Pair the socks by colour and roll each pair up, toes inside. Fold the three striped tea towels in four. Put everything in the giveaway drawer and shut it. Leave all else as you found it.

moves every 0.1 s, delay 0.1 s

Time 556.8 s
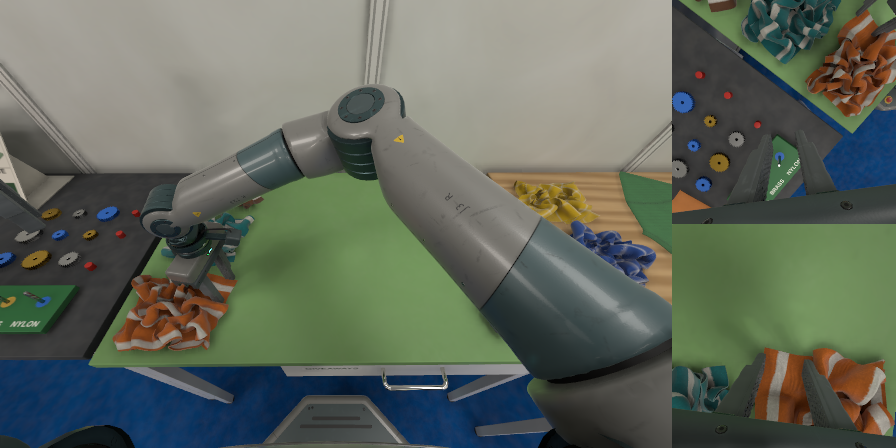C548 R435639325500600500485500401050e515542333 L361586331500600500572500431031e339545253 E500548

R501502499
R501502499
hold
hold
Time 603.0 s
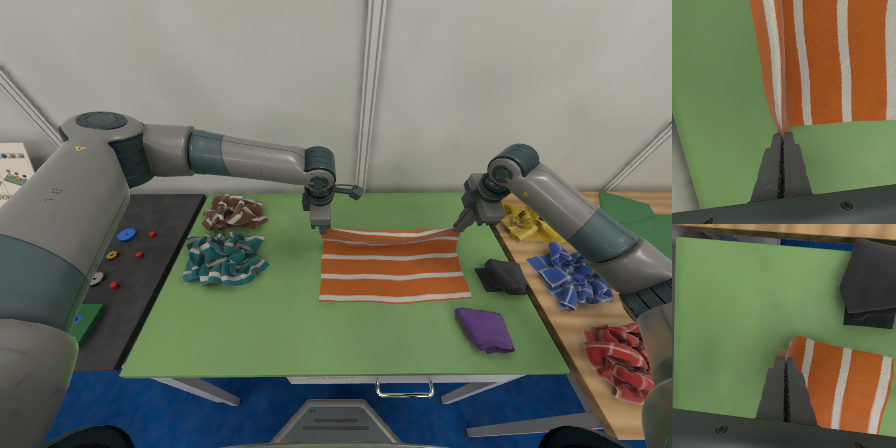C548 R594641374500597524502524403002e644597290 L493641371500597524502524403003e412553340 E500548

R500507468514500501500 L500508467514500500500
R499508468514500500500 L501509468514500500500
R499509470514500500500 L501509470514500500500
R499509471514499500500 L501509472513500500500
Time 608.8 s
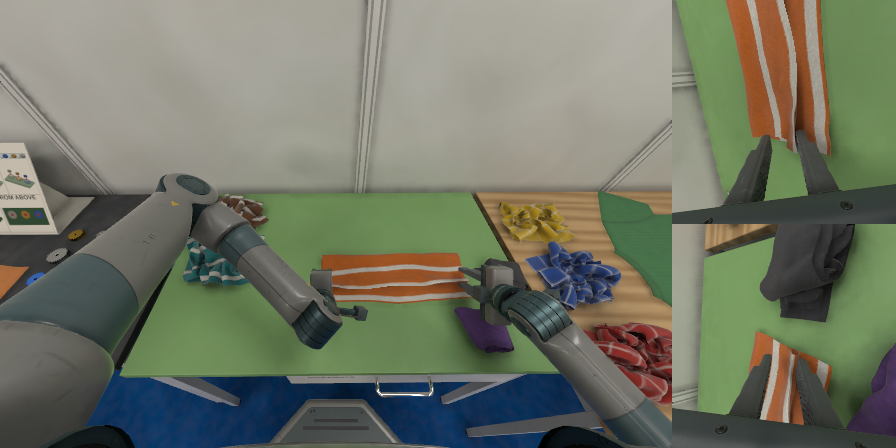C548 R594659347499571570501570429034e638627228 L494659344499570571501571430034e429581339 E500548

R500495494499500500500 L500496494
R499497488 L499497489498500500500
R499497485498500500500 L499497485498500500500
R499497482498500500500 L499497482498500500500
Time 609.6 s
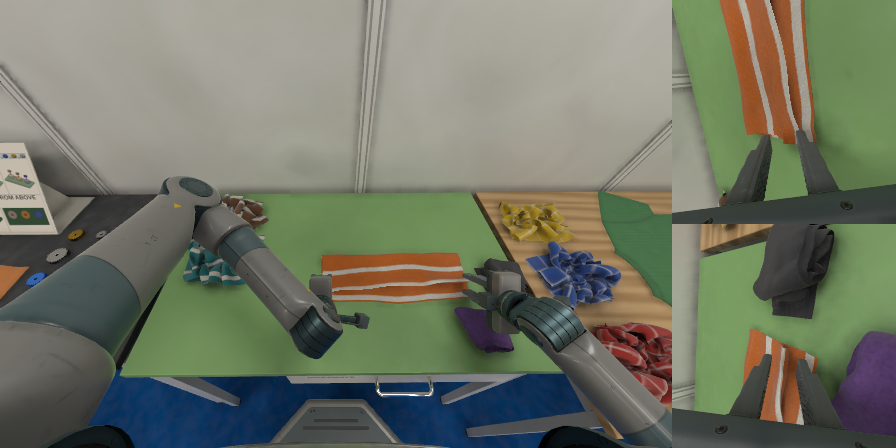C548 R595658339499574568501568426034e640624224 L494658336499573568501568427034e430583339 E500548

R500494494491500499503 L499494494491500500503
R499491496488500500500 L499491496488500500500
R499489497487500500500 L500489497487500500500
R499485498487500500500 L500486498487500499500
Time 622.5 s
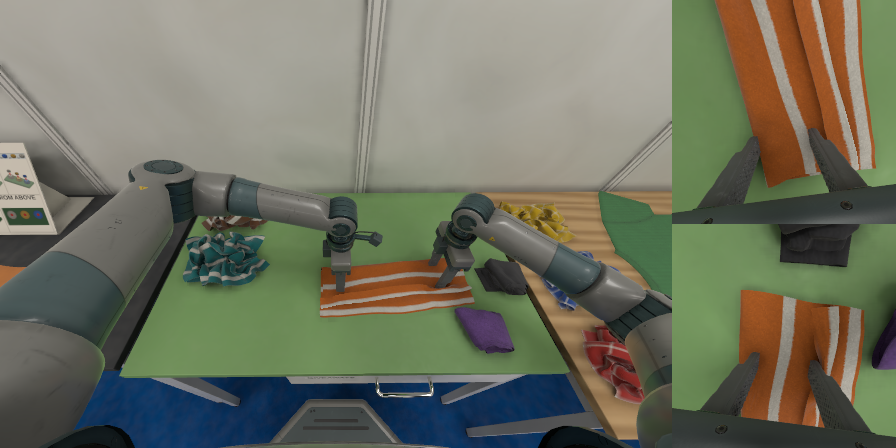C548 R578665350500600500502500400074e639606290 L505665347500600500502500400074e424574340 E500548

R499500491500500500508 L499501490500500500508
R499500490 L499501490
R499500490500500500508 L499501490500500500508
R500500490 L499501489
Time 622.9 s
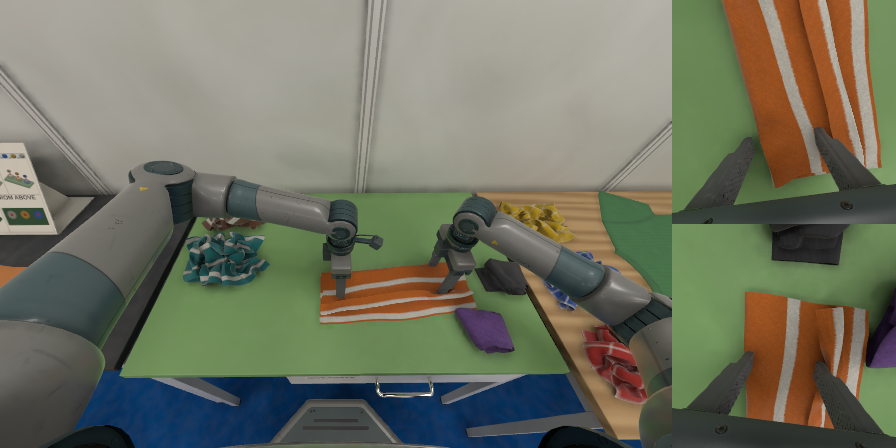C548 R578665347500600500502500400081e639606289 L505665344500600500502500400082e423575340 E500548

R500500490500500499509 L499501489500500500509
R500499489 L499501488
R499500489 L499501489
R499500491 L499501491
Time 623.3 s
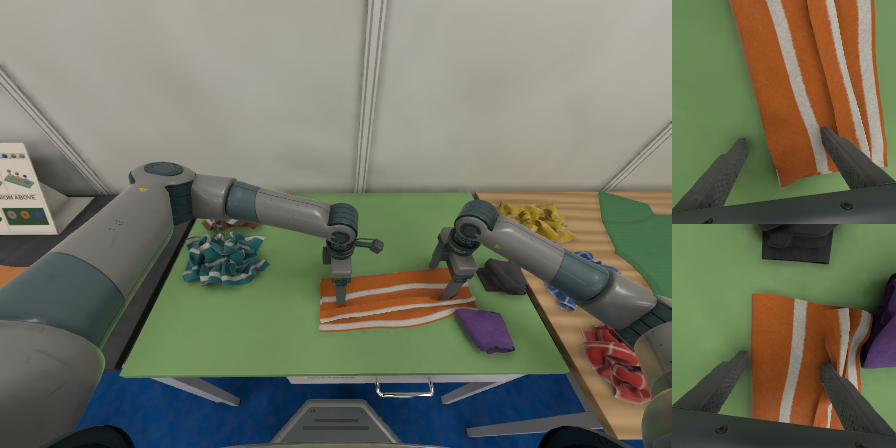C548 R578665344500600500502500400098e641605287 L505665341500600500502500400098e423575340 E500548

hold
L499501496
hold
hold
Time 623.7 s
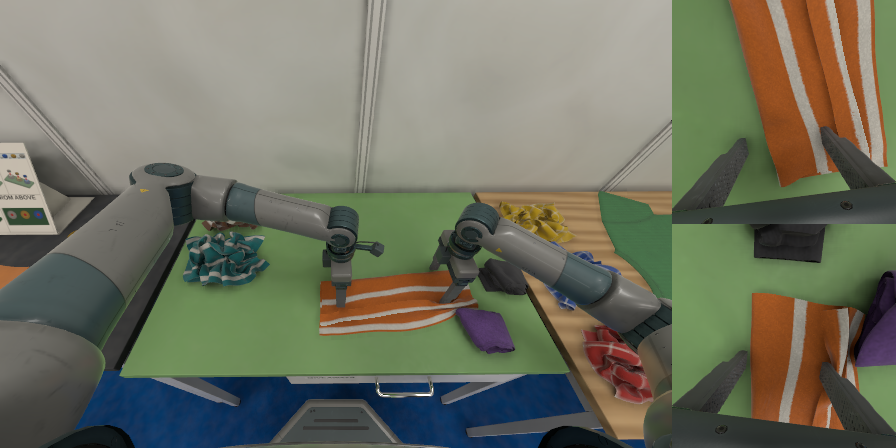C548 R578665342500600500502500400098e641605287 L505665339500600499502499400098e423576340 E500548

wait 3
R499500504 L499501504
R499500509 L499501511
R499500515 L499501518
R499499518 L499501522
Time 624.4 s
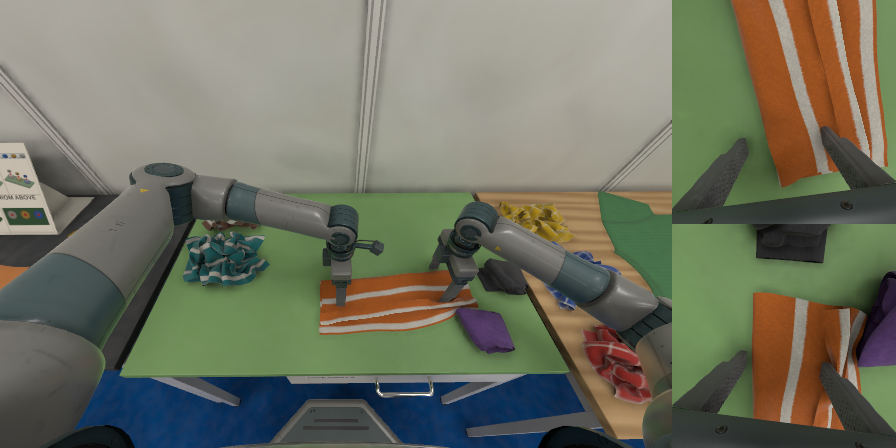C548 R578665345500600500502500400098e640605288 L505665342500600499502499400099e423576340 E500548

R499500519 L499500524
R499499520 L499501524
R499499519 L499501524
R499500519 L499500524502500500500
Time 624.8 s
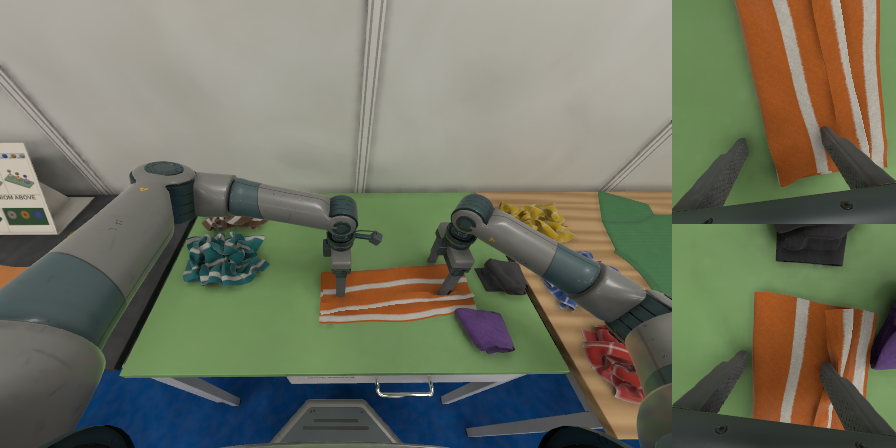C548 R578665351500600499502499400098e638606292 L505665349500600499502499400099e424575340 E500548

R499500519 L499500524
R499500519501500501500 L499500524
R499500519 L499501524
R499499519 L498501524
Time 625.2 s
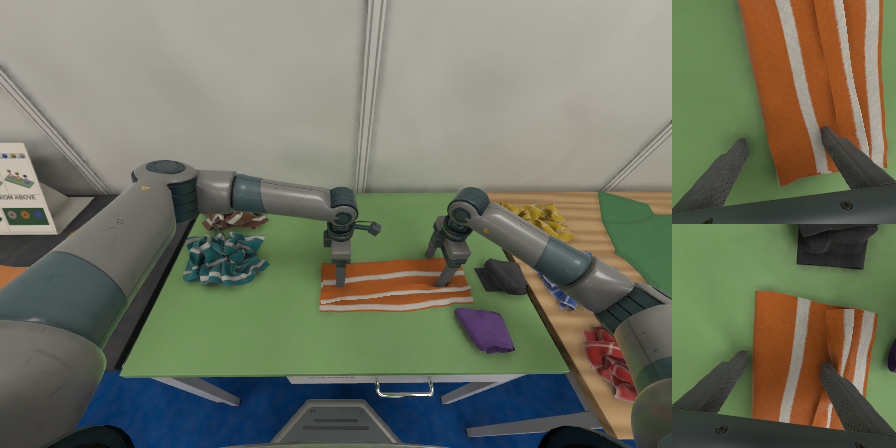C548 R578665357500600499502499400098e635605295 L505665357500600499502499400099e425574340 E500548

R499500519 L498501524
R499500519 L498501524
R499500514 L499500519
R499500509
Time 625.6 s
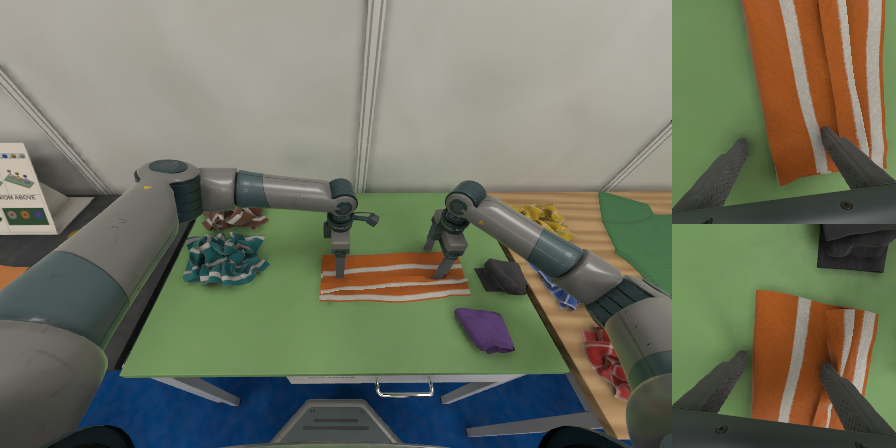C548 R578665362499600499502499400098e633605298 L505665364500600499502499400099e427574340 E500548

hold
hold
hold
R499495501502500499497 L499496500501500500497
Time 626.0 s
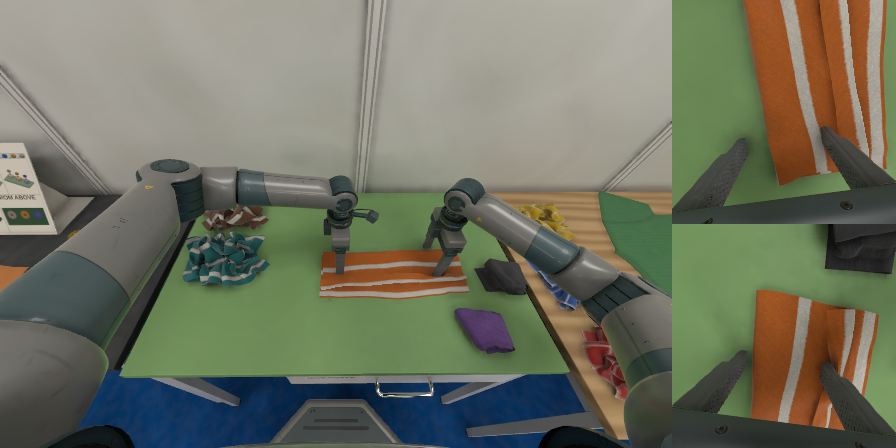C548 R577665364499600499502499400098e632605299 L505665365500600500502500400099e427574341 E500548

R499490502502499499495 L499491500501499500495
R499487502 L499488500
R499485501501498500500 L499486498501498499500
R499487500 L499487498
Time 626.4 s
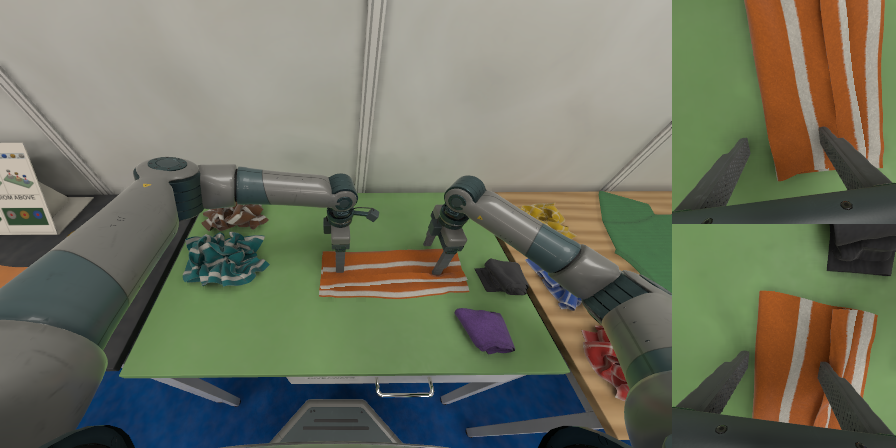C548 R577663364500600501503501400093e633604299 L505663365500600500503500400094e426573340 E500548

R500489500500497500495 L499489497501497500495
R500491499500492499500 L499492497500492500500
R500493497500486499496 L499494496500487500496
R501494495500482500500 L498495493500482500500
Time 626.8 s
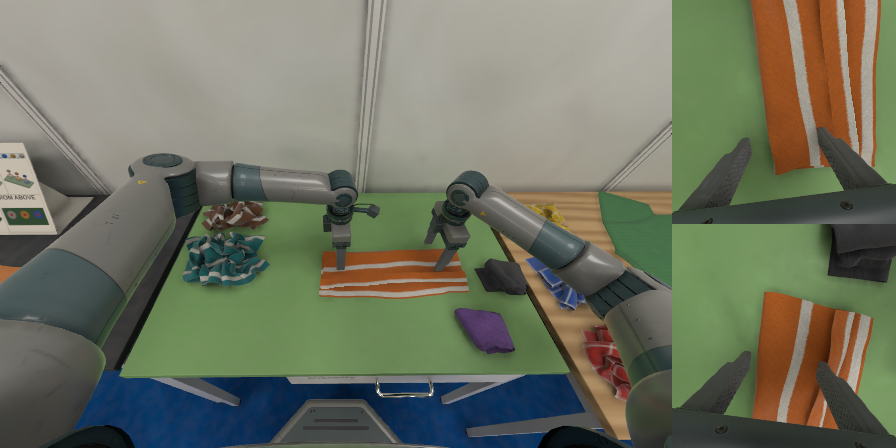C548 R578659364500600501510501401084e633602300 L505659365500600501510501401085e425571341 E500548

R502495493500480500497 L498495491500480500497
R504495491500479500500 L497495488500479500500e495500499
R505495488500479500496 L496495487500479500496e494499499
R506495486500479500500 L495495485500479500500
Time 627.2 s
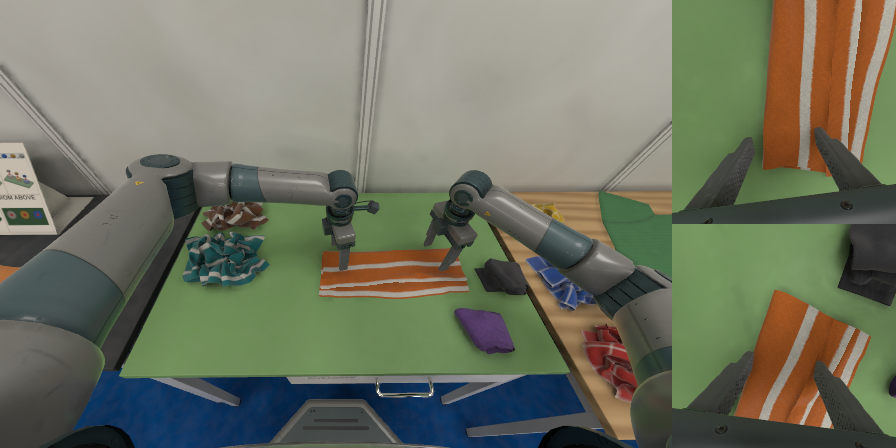C548 R579658362500600501532501405077e636599299 L504658362500600501532501405078e424572340 E500548

R506495485500479500497 L496496484500479500497
R507496484500479500500 L496496482500479499500
R507496484500479500496 L495497481500479499496
R507496482500479500500 L495497480500480500500
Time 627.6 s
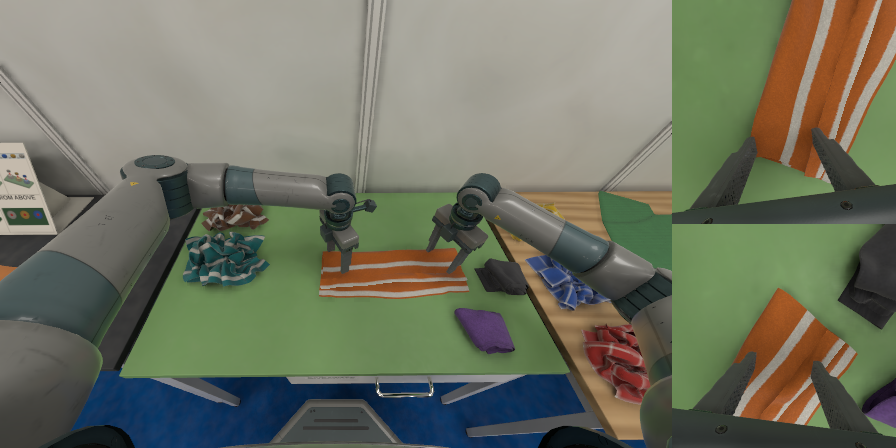C548 R581657358500600501551501414070e639597297 L503657357500600501551501414071e422572340 E500548

R508496482500479500496 L494497480500480500496
R508497481500479500500 L495497480500479500500
R508498482500480500497 L495497480500479500497
R507498482500480500500 L495498480500479500500e494504498
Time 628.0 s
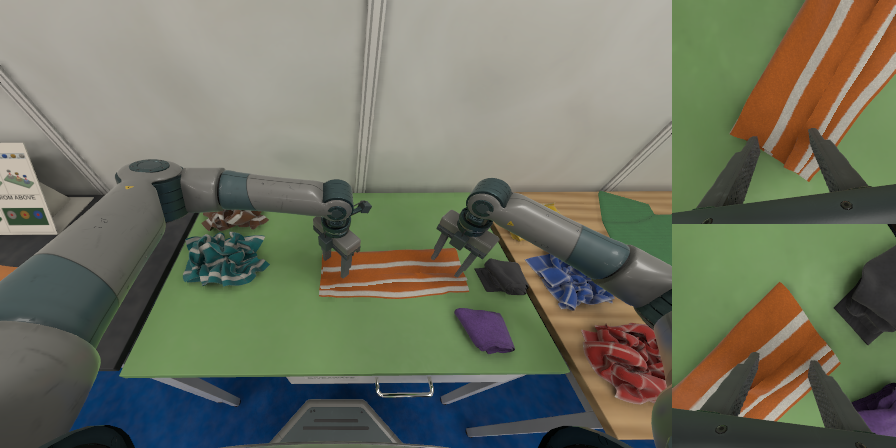C548 R584656352499600501571502430063e645594292 L502656351499600502571502430064e419574339 E500548

R507498483500479500496 L495498480500479500496e494503498
R507498483500479500500 L495499481499479499500
R506498484500479500500 L495499482499479499500
R505500485499479500500 L495500483500479500500
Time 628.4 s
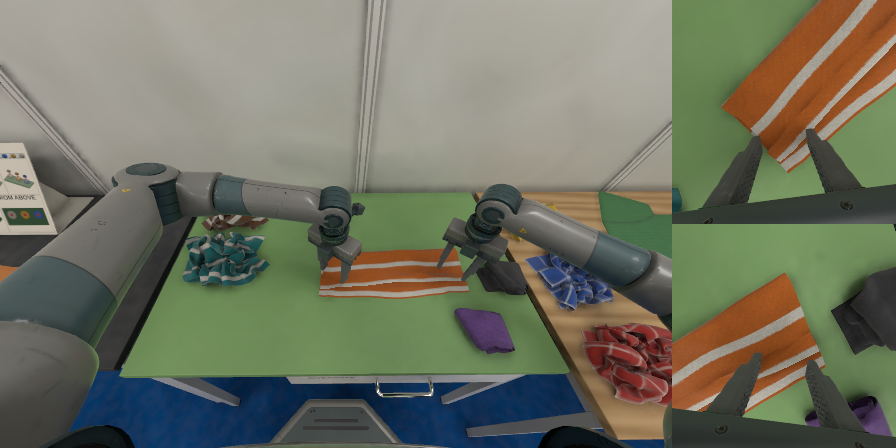C548 R586656347499600501586502448059e649591287 L500656345499600501586501448060e417576338 E500548

R505502486499479500495 L496502482500479500495
R505505486500478500500 L496505482500478500500
R505507485500478500500 L496508481500478500500
R505509486500478500500 L496510482500478500500
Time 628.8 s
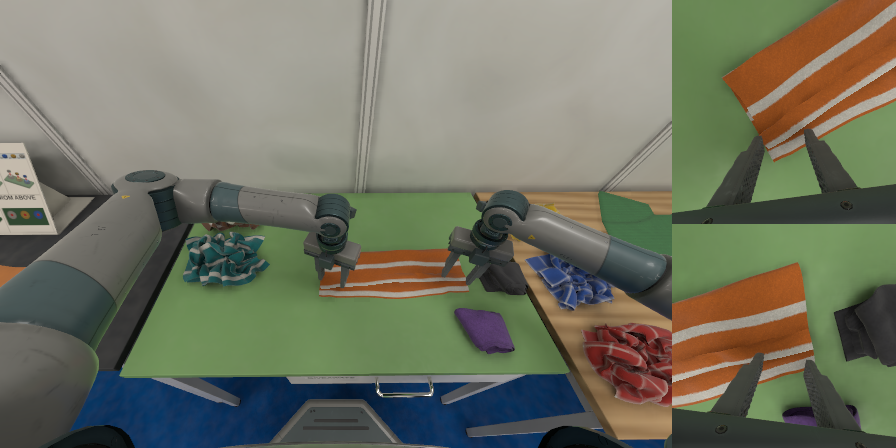C548 R588658343499600501595502470054e651589284 L499658339499600501595501470055e416579337 E500548

R504510487500478500495 L496510483500478500495
R503510489500478500500 L497511486500478499500e497514495
R502509491500479500500 L497510490500479499500
R500508495500485500500 L498509493500485499500
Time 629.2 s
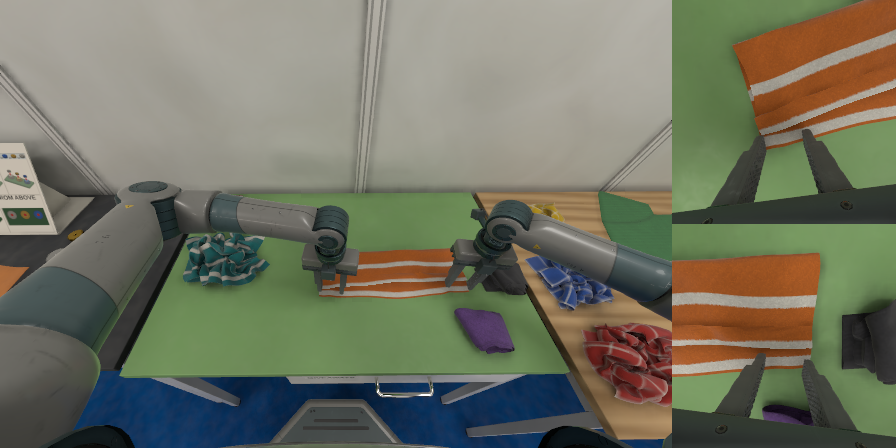C548 R590661339498600500600502494049e653588282 L499661335499600501600501494050e415584335 E500548

R500507497 L499507496
R500506498 L499505498500497500500
R499505499 L499505499
R499504499 L499505499
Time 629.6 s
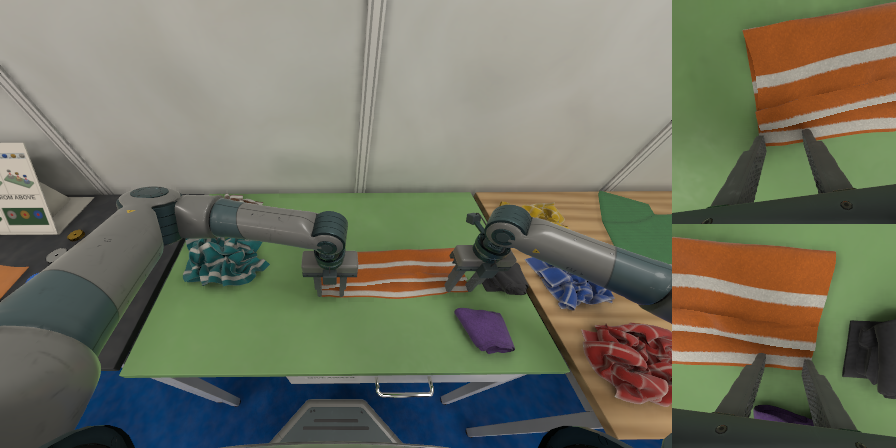C548 R590663339498600500600502501049e653589281 L498663334499600500600501501050e415586335 E500548

R499503499 L499504499
R499502499
L499501499
hold
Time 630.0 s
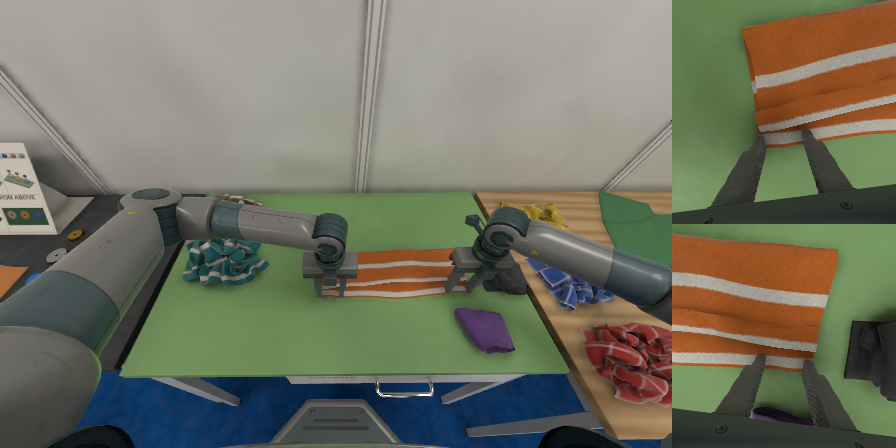C548 R590664339498600500600502501049e653589281 L498664334499600500600501501050e415586334 E500548

hold
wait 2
R499500499 L499501499
R499501499500500499500 L499502499
R499503499 L499504499
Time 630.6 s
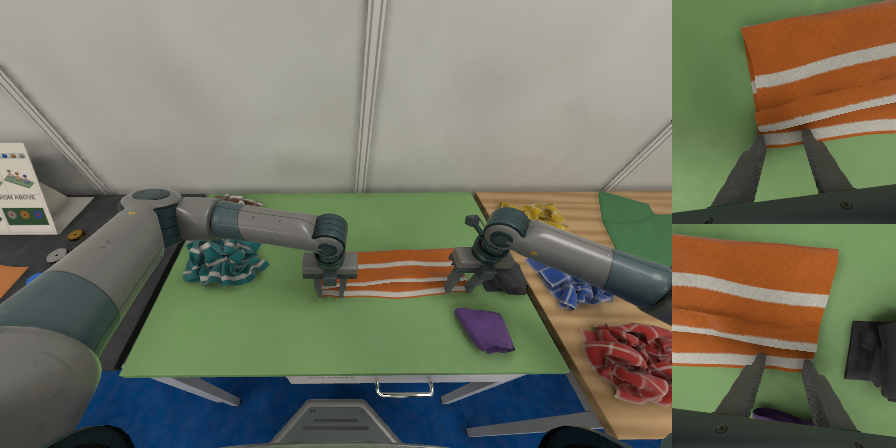C548 R590665339498600500600502501049e653590281 L498665334499600500600501501050e415587334 E500548

R500503500 L499505499
R500504500500500499500 L499505499500499499500
R500503499
R500503499500499499500 L499504499
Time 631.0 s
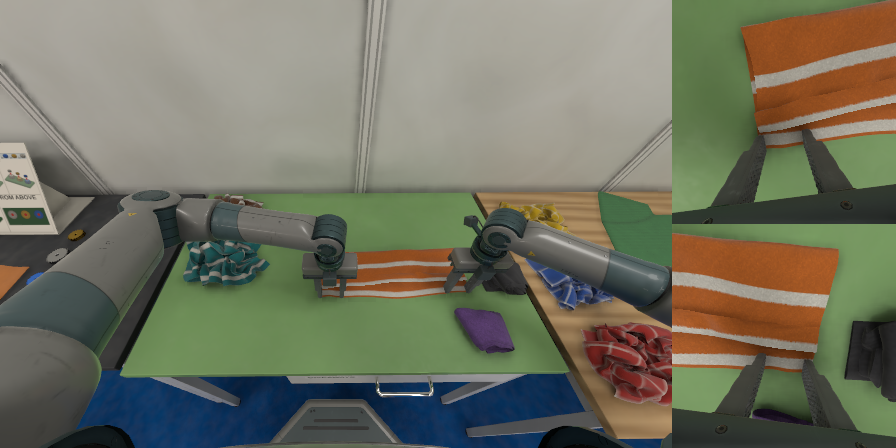C548 R590665339500600500600500501049e653590282 L499665335500600501600500502050e415587334 E500548

R500502499500499499493 L500503499499500500493
R499502499
L500503499
hold
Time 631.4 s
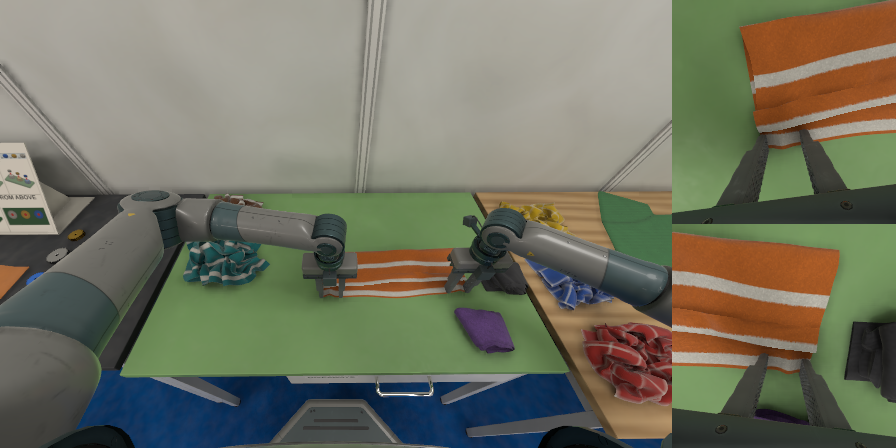C548 R590665339500600500600500502043e653590282 L499665335500600500600500502043e415587334 E500548

R499502499500500500494 L500503499500500500494
R498502499 L501503499
R498502499500500500494 L501503499500500500494
R497502499 L502502499
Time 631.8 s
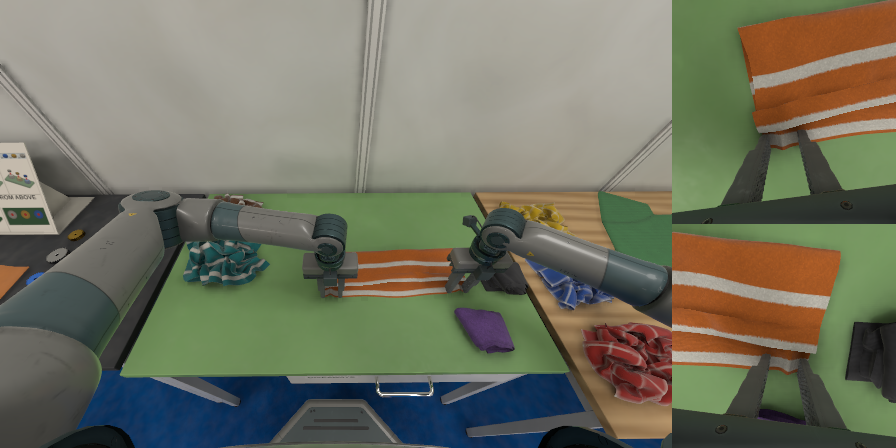C548 R589665339500600501600500502032e652590282 L499665335500600500600500502032e415587335 E500548

R496502499500500499493 L503503499500500500493
R494502499 L504503499
R494502499500500499495 L504503499500500500494
R494502498 L505503499
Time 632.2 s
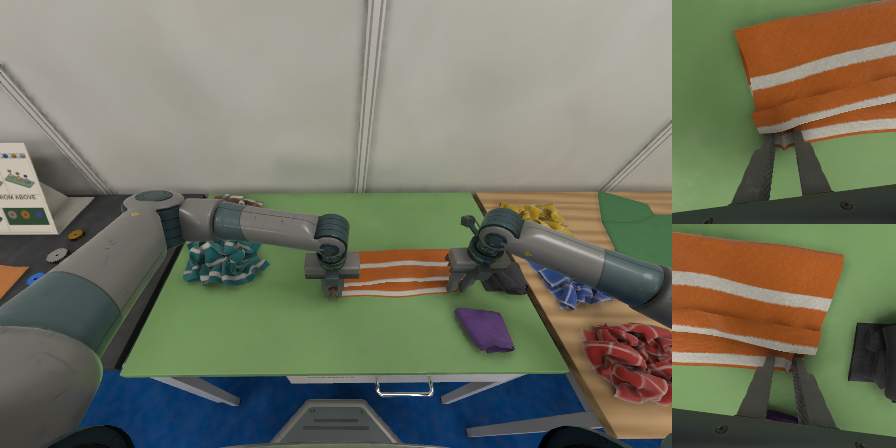C548 R588665339500600501600500502020e652591283 L501665335500600500600500502020e416587335 E500548

R494502498500500500494 L505503499500500500494
R493502498 L505503499
R494503499499500500495 L505503499500500500495
R494503499 L504503499
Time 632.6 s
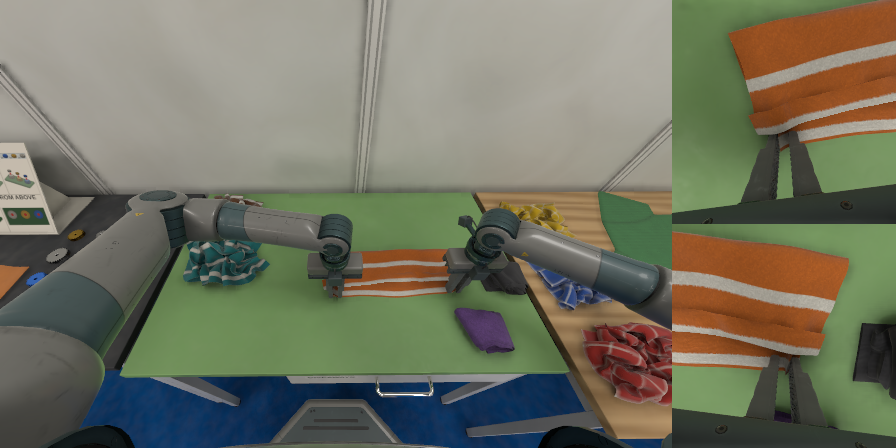C548 R586665339500600501600500502010e651592284 L502665335500600500600500502009e418588335 E500548

R495502499500500500496 L504502499500500500497
R495502499500500500500
L502503500
R497503498
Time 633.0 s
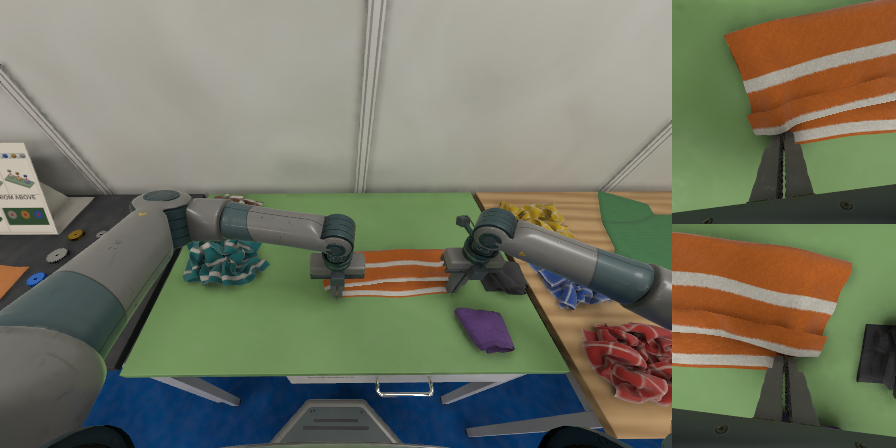C548 R585665339500600501600500502005e650592285 L503665335500600500600500502004e419588335 E500548

hold
L500502499
hold
L500503499
R499502498
hold
hold
R499503499 L500502499
hold
hold
L500503499
hold
hold
R499502498
hold
hold
R499503499
L500502499
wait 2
L500503499
hold
R499502498
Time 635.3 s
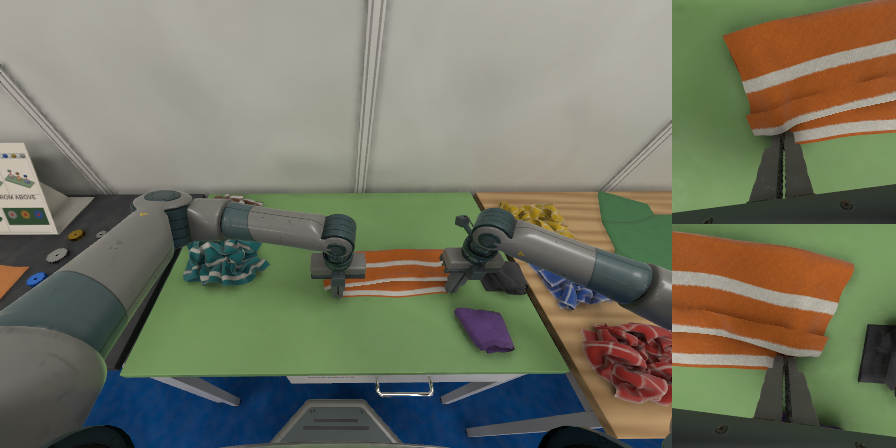C548 R585665339500600500600500502005e650592285 L504665335500600500600500502004e420588335 E500548

hold
hold
R499503499
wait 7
R499502498
hold
L500502499
R499503499
hold
L500503499
hold
hold
hold
hold
hold
R499502498
hold
hold
R499503499
L499502499
hold
hold
L500503499
hold
hold
R500502498
hold
R499503499
hold
hold
hold
hold
hold
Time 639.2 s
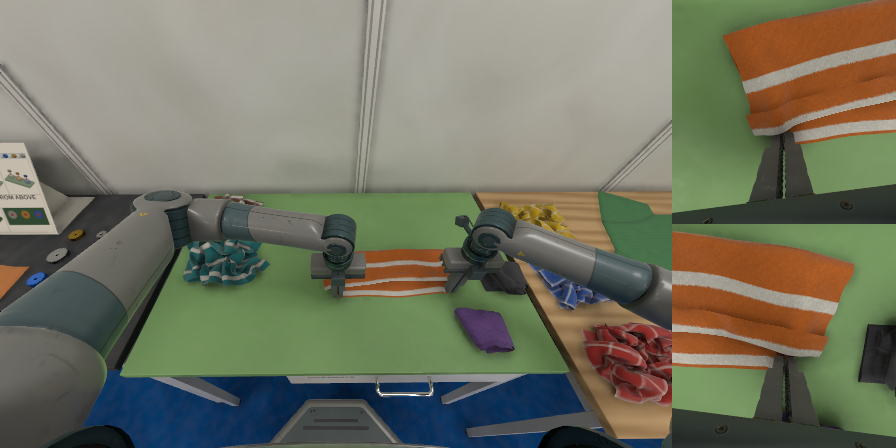C548 R585665339500600500600500502005e650592285 L504665335500600500600500502004e419588335 E500548

hold
hold
hold
R500502498
hold
hold
R499503499 L500502499
hold
hold
L499503499
hold
hold
hold
hold
hold
R500502498
hold
hold
R499503499
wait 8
R499502498
hold
hold
R499503499
hold
hold
hold
hold
hold
hold
hold
R500502498
hold
hold
R499499499 L499499499
R499495499 L499495499
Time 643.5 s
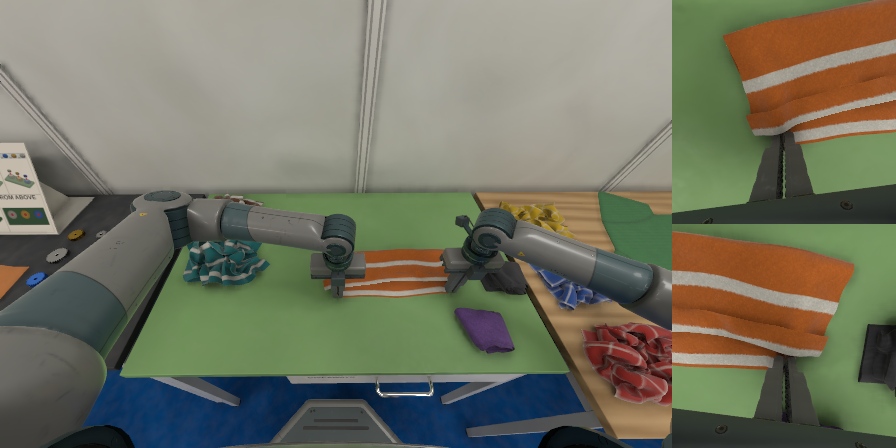C548 R585665339500600500600500502004e650592285 L504665334500600500600500502004e419588335 E500548

R499491499 L499490499
R499487498500500500495 L500486499500500500495
R500484498 L499484499
R500483498 L499483499
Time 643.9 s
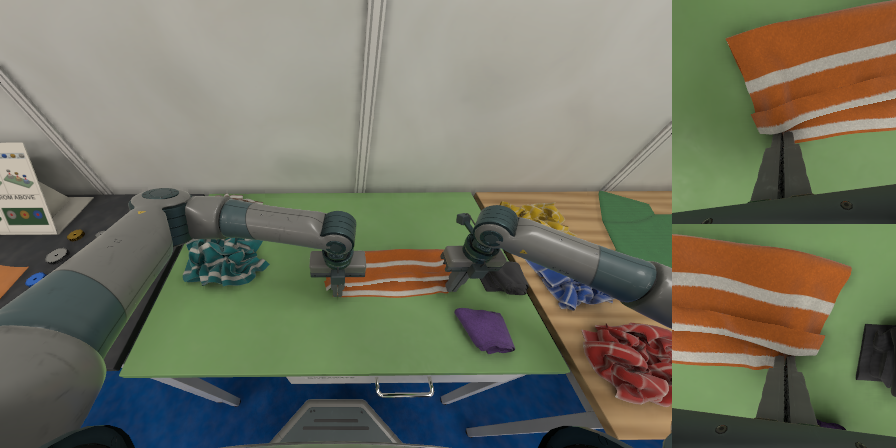C548 R585662339500600500600500502002e650591285 L503662334500600500600500502003e419587335 E500548

R499481499 L499481500
R498478500 L498478500
R498473500499500500500 L498474501
R498470499 L498470501
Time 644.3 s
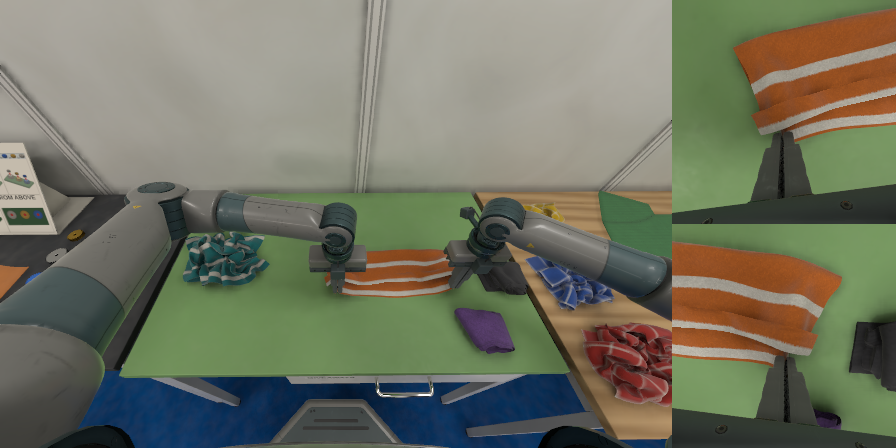C548 R585655339500600500600500502002e651588286 L503655334500600500600500502003e419583337 E500548

R498466500 L497466501
R497463500 L497463502
R497460500 L497460503e498475506
R497458500 L496459503e498472506
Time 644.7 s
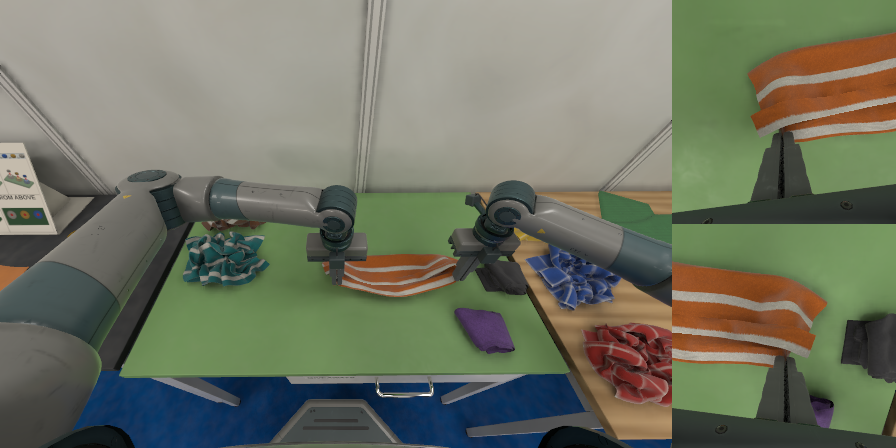C548 R584644339500600500600500502002e651584288 L503644335500600500600500502003e418576338 E500548

R497457500 L496458503
R496457500 L496458502
R496458499 L496459502
R496459499e500476513 L496459502
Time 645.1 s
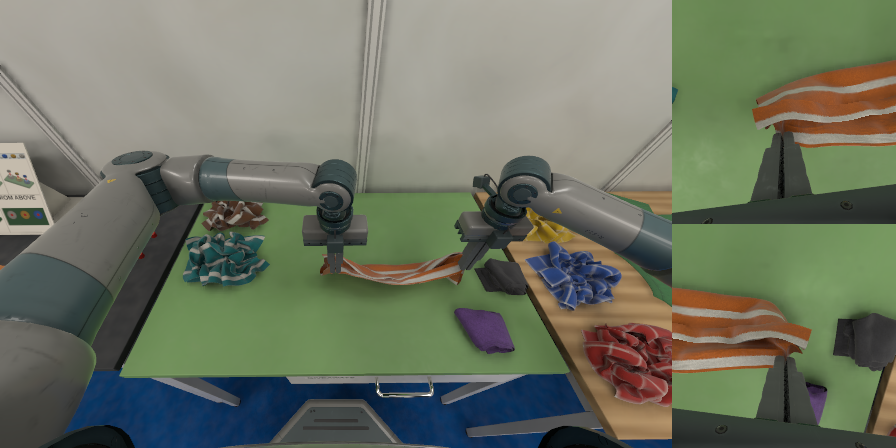C548 R584633339500600500600500502002e651581290 L502633336500600500600500502003e417569340 E500548

R496460499e500474513 L496461501
R495461499e501470512 L495462500
R495462499e500472511 L494462500
R494462499e500468511 L494462500
